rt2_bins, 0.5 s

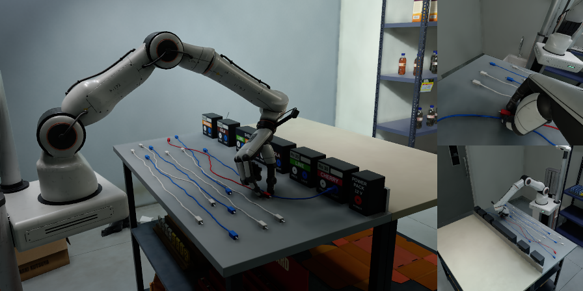R 563 -256 21, -1 -38 -93, -99 14 -4, 6, tips 21 46 177, 22 85 178, 9 62 105, -14 57 94, -30 55 85. Base. Camera -206 -1062 492, 57 77 -28, 80 -61 -4

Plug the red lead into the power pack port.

0 128 128 131 128 128 128 255 128 133 128 129 123 127 128 128 128 128 128 128 128 128 128 128 128 128
